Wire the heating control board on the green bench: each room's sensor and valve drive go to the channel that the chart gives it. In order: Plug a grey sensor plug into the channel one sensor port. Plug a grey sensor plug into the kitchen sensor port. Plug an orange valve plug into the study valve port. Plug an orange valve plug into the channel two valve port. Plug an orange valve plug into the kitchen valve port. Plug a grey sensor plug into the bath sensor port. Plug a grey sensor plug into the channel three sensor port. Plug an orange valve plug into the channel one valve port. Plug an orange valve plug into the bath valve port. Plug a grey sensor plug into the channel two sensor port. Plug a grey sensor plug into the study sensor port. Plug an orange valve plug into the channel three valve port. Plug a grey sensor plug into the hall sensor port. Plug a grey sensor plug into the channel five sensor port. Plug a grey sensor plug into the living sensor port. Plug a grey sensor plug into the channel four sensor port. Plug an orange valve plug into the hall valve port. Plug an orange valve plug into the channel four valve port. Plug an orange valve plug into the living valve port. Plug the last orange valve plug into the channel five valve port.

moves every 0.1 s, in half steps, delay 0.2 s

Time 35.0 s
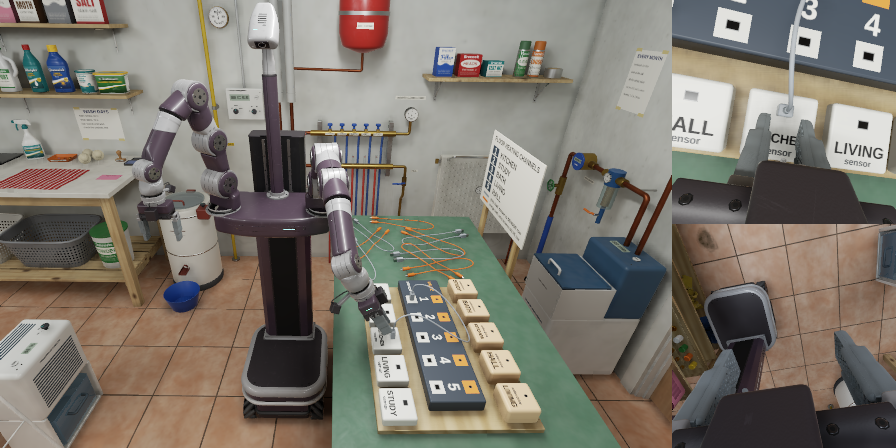C529 R360661510500600500400500500094e385555552 L535687439550586494501493400027e497608502

L539392539480520487500e500428590
L564426561489524486500e513444591
L582458578498526485495e519458587
L589482588505526485500e519468575
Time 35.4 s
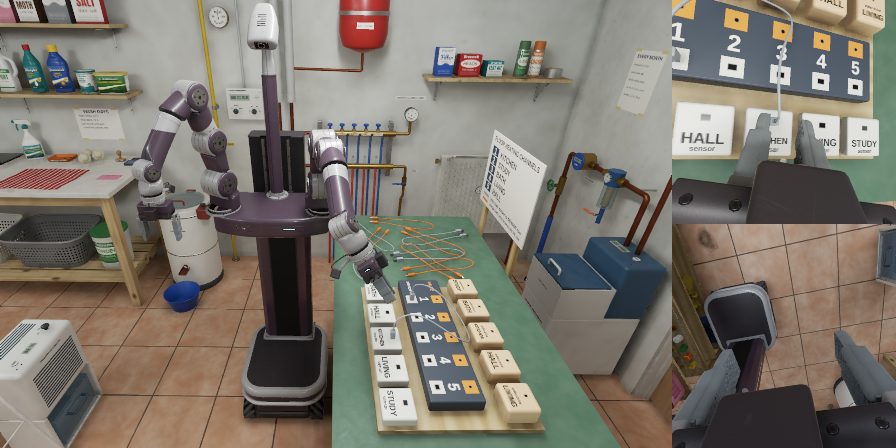C529 R360661510500600500400500500094e385556552 L539664444556579474488477403027e495591518

Re498498497 L591492592509524485500e523460559
Re499500498 L589498593509524485500e527456547
Re502500503 L589498593510526486500e527462542
L587498594513526487500e525478543
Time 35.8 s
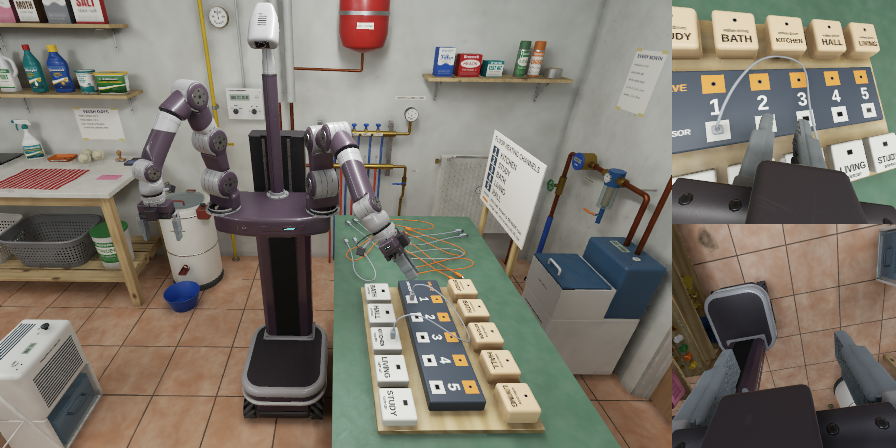C529 R360661510500600500400500500094e385555552 L555660460558574466470481407022e500582535

L588498596513524487500e524492542
L587498594513524487500
L589498593513524487500
L589498593514524489500
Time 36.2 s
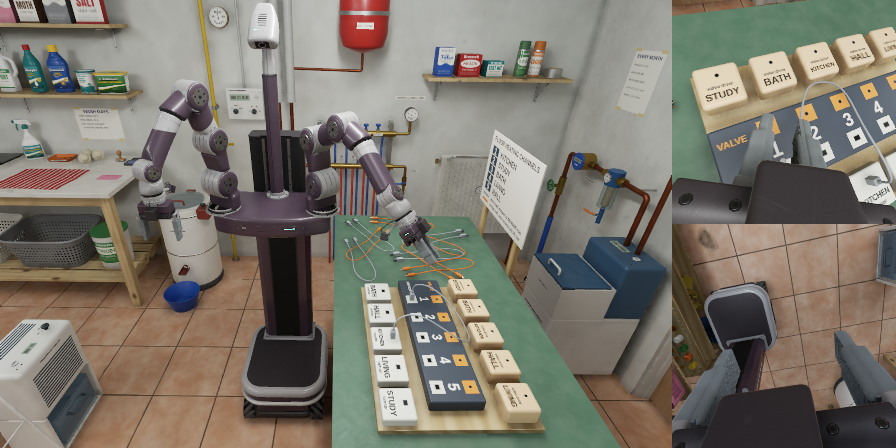C529 R360661510500600500400500500094e385556552 L576660481557571460449493414022e505577544

L590498594514524489500
L589500593515524490500
L589498593515524490500
L587498594515524490500
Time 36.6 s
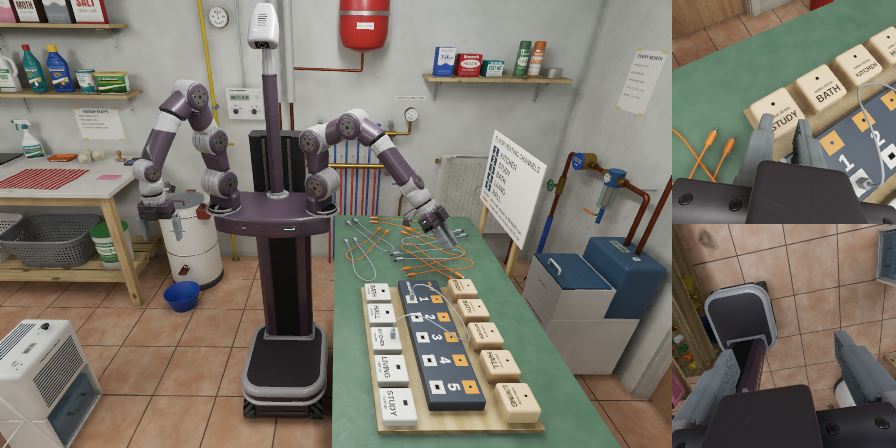C529 R360661510500600500400500500094e385556552 L595660501555571456433505426022e513576550

L587498594516524492500
L587500594515524493500
L585506593516524495500
L579526588514524500500
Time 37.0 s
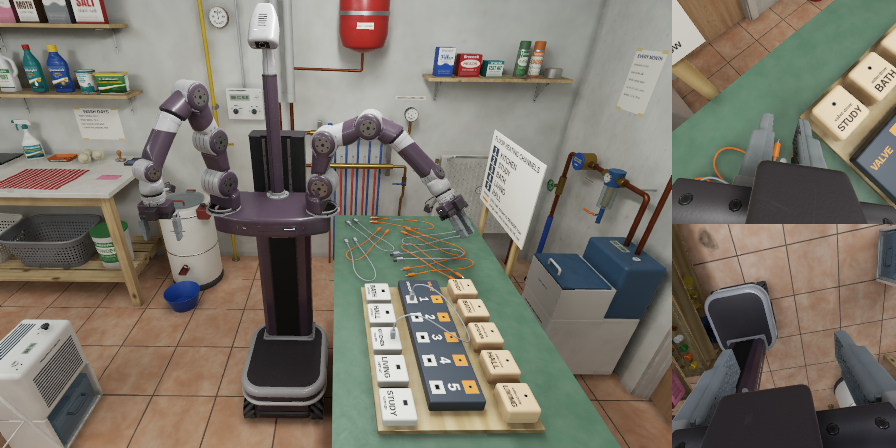C529 R360661510500600500400500500094e385556552 L613660520550573454421516441022e527578556

L571550578514524508500
L551584558514526515500
L529610538513526520500
L512618519510524524500
